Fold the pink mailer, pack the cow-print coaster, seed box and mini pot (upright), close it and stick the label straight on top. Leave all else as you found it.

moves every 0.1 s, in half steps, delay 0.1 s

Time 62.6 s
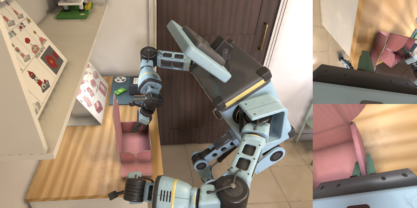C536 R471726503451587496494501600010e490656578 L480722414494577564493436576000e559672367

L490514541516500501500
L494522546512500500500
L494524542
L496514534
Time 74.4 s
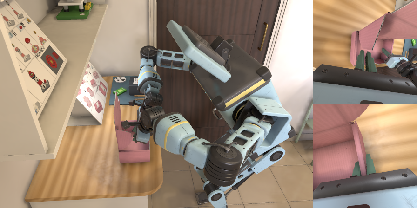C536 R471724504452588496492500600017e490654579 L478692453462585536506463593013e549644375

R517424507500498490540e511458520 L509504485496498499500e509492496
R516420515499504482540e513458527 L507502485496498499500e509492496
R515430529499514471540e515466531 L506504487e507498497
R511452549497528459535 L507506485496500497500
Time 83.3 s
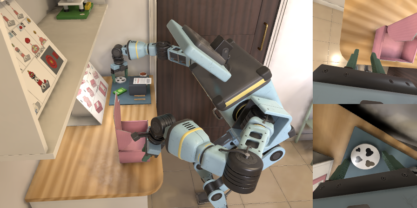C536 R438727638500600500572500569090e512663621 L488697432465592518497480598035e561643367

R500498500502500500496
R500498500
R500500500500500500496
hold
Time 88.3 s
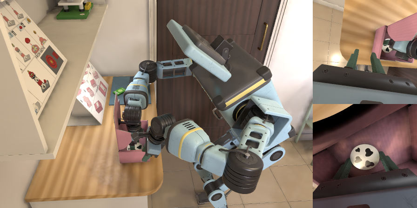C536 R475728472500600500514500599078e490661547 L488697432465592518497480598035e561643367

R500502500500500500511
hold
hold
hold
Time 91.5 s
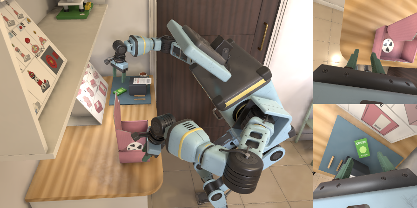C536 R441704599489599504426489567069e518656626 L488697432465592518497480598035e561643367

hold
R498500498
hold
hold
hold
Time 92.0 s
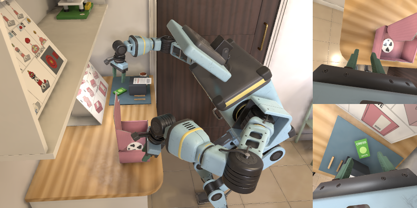C536 R441704599489599504426489567069e518655626 L488697432465592518497480598035e561643367

R500542500498500491500e489506492
R500584500495500483500e482516485
R500600500495500485500e481524484
R500590500496500491497
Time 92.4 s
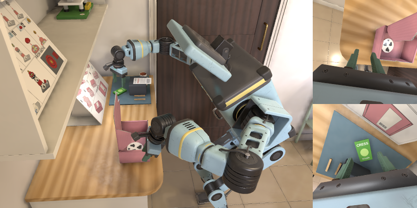C536 R441715599497600502426496567069e516657624 L488697432465592518497480598035e561642367

R500560500497500495496
R500528498
R500508500500500500497
hold
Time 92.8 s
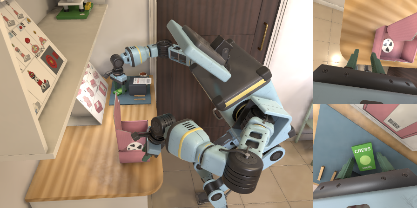C536 R441727599500600500426500567062e514662623 L488697432465592518497480598035e561643367

R500500500500500500497
hold
R500500500500500500497
hold
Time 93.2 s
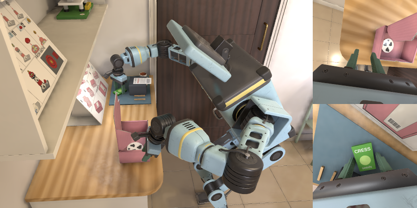C536 R441727599500600500426500567056e514662623 L488697432465592518497480598035e561643367

R500500500500500500497
hold
R500500500500500500497
hold
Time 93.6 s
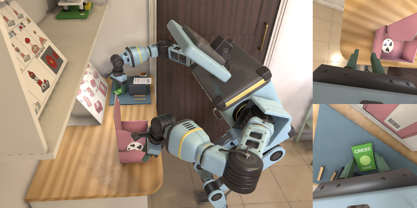C536 R441727599500600500426500567050e514662623 L488697432465592518497480598035e561643367

R500500500500500500497
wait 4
R500452500503500507500
R500404500506500513500
R505386493505500515500
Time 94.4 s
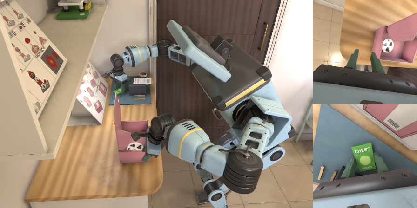C536 R441726599500600500426500567049e515660623 L488697432465592518497480598035e561643367

R510396479505502515500e516468513
R527428442503508507500e505474505
R546464403498516498500e490486490
R554488382497518493500e480490478
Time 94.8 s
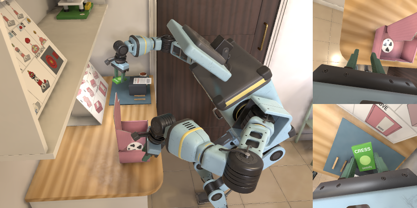C536 R444701593488599504428489569049e518654626 L488697432465592518497480598035e561642367

R555498378497516493500e474490475
R557502376497516493500e466492465
R557502376495518493500e461492458
R558500374495518493500e456492449
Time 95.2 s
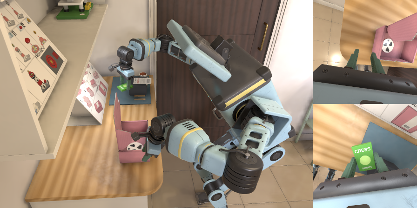C536 R456700566493600504437492578049e512652620 L488697432465592518497480598035e561643367

R556500374497518495500e454490441
R553502376497518495500e453488433
R551500375495516493500e453486422
R544500372495516495500
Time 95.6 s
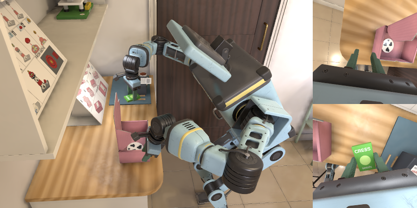C536 R467700542496600503447496585049e502650607 L488697432465592518497480598035e561643367

R532502370496518497500
R518504369498516498500
R508502365498514498500e466492376
R502502366500514500500e479492372
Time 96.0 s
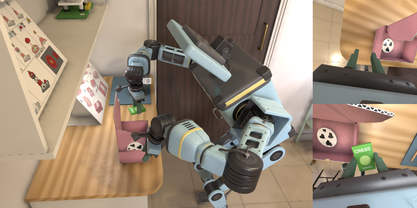C536 R476700513500600500458499591049e492648585 L488697432465592517497480598035e561643367

R497504369500516502500e489496372
R496518377498514502500e499504382
R495534393498512502500
R493558436
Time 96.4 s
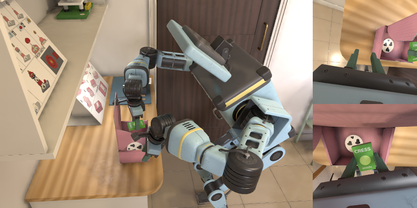C536 R476702481500600500470500595049e489647556 L488697432465592517497480598035e561643367

R492580478
R492590499
R493584503500500500500e498542498
R498558502e500526500
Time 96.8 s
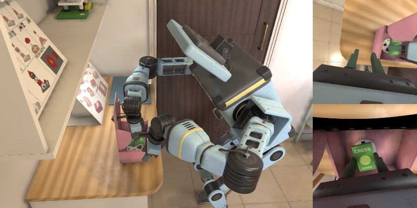C536 R475718472500600500473500596049e490657547 L488697432465592518497480598035e561643367

R500530500e500514500
R500510500
hold
hold
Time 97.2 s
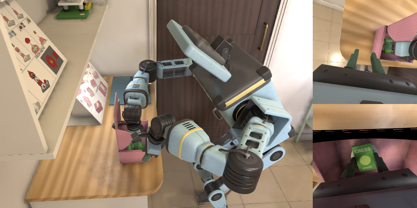C536 R475726472500600500473500596049e490661547 L488697432465592518497480598035e561643367

hold
hold
R500500502
hold
R500500502
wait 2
R500500500500500500510
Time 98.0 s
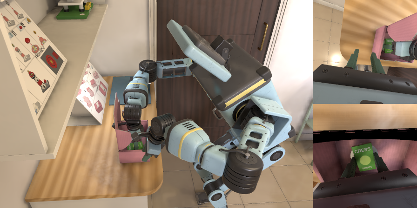C536 R475726473500600500473500596049e490661547 L488697432465592518497480598035e561643367

hold
hold
hold
R500494500
R502458500
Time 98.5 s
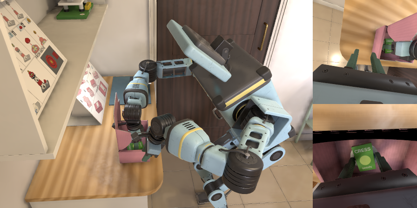C536 R475726473500600500473500596059e490661547 L488697432465592518497480598035e561643367

R504420501
R503404505e502448511
R505410517500504500515e502444521
R505434552500520500500
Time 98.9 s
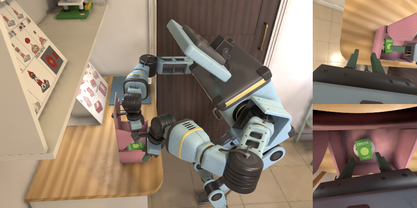C536 R475712473500600500473500596059e490653548 L488697432465592518497480598035e561643367

R503464586500534500500
R501482604500540500500
R503492608500542498500
R503496608500542498500e514494604
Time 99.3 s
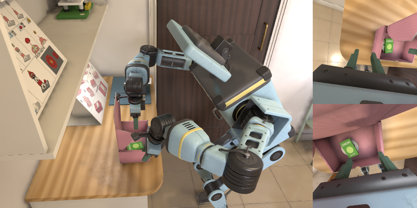C536 R476702489499600500494500600074e489647565 L488697432465592518497480598035e561643367

R502496610500542498500e521492606
R504494611500542500500e528498603
R504496602500538500500e532502593
R501498563500524498500
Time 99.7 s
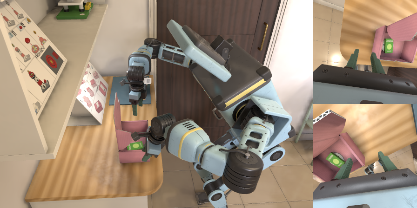C536 R477700517499600499530501595074e494646589 L488697432465592518497480598035e561643367

hold
R500500498
hold
hold
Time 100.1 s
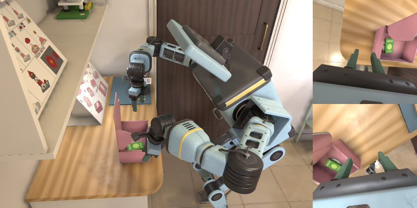C536 R477700522500600500537500593074e497647596 L488697432465592518497480598035e561642367

hold
B498502498
B491508491
B483516481
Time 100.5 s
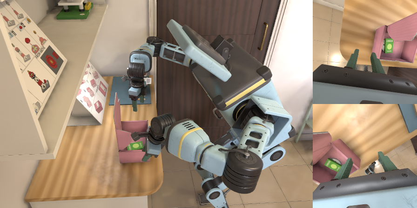C536 R478700522501600500537500593074e497647596 L488697433465592518498480598035e561642367

B476524474
B471529469
B470530468
B471528469
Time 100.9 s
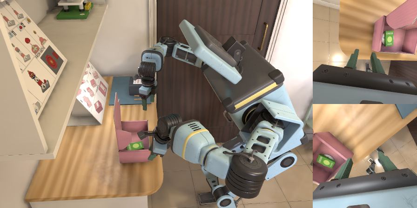C536 R490700524500600500543500590074e515647597 L495697434466592520505480598035e563642364

B476523474
B484515482
B493507492
R494504504500500500500
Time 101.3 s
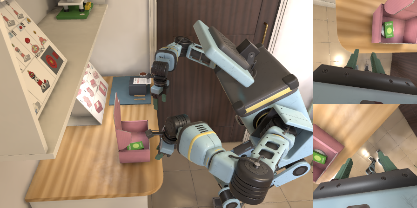C536 R506700525500600500551500586074e536647596 L503697435468592523513480597035e564642359

hold
R500500500
hold
hold
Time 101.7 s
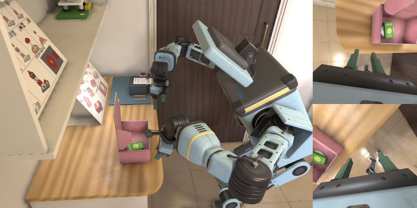C536 R505700525500600500551500586074e536647596 L502697435468592523513480597035e564642359

hold
R485500552502506502500 L492500500500498500500
R470498601504514504500 L486500498
R465498621504516506500 L484500500500496500500
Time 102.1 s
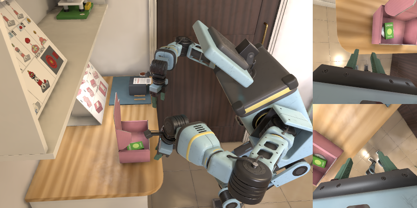C536 R503700532499600501554500584074e538647598 L501697435468592523512480597035e564642359

R465496621506516506500e551506557 L484500500
R465496617506516506500e549502549 L484500496500496500500
R465496617506514506500e547502543 L484500496
R465498619506514504500 L484500498500496500500
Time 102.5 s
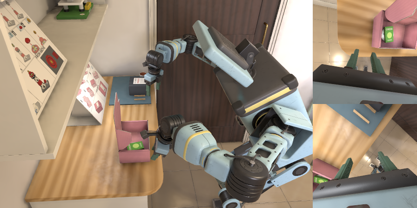C536 R495699559495600505564500577074e549649611 L498697434467592522509480598035e562643361

R465498619506516506500 L484500498
R465498619506516506500 L484500498500496500500
R467498617506516506500 L484500498
R467500617506516506500e524498515 L484500498500496500500
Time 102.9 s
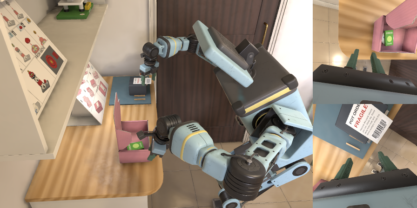C536 R488699582492599509571499570074e558651618 L494697434467592521507480598035e561643362

R469502619506516506500 L484502498
R475502619504518504500 L484502496498496502500
R479508620502520502500 L484500496
R481512620502522502500 L482500498500496500500
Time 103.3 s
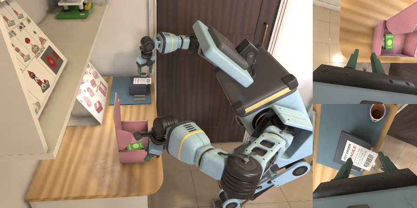C536 R482700612490599514581500559074e562652621 L490697433466592520504481598035e559643363

R483514620502524502500 L484500498
R485514618500524500500e478502489 L484500498500496500500
R487514612500522500500e468498481 L484500498
R490508568 L490500498500498500500
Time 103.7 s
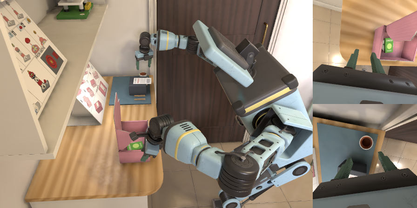C536 R479703639493599515590500543074e559653620 L487697433466592519502481598035e558643365

R496502520502504502500
hold
hold
hold
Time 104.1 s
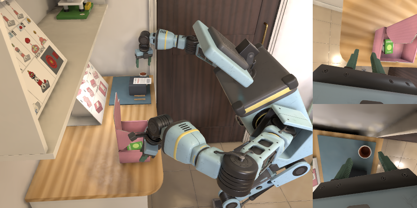C536 R478703645493598516592500540074e557653618 L486697432466592519501480598035e557643365

hold
R496500498
hold
R498500498
hold
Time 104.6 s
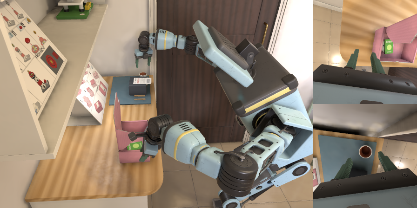C536 R477703644493598516592500540074e556653618 L486697432465592519501480598035e557643365

hold
R498534502
R498568504
R500578506
R500570504500500500497
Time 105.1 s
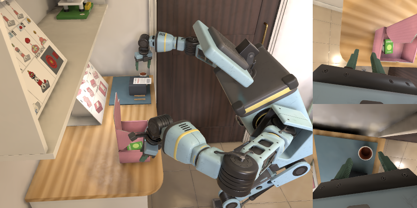C536 R477711645493598516592500540074e556656618 L486697432465592519501480598035e557643365

R500546500
R498524498500500500497
hold
R500502500500500500497
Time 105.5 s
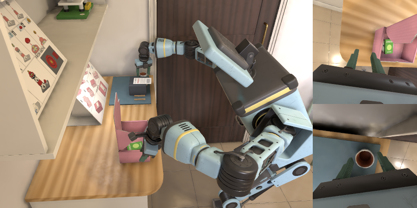C536 R477722645493598516592500540068e555660617 L486697432465592519501480598035e557643365

hold
R500500500500500500497
hold
R500500500500500500497
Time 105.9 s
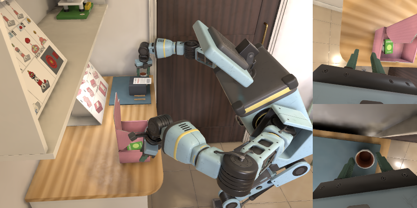C536 R477722645493598516592500540062e555661617 L486697432465592519501480598035e557643365

hold
R500500500500500500497
hold
R500500500500500500497
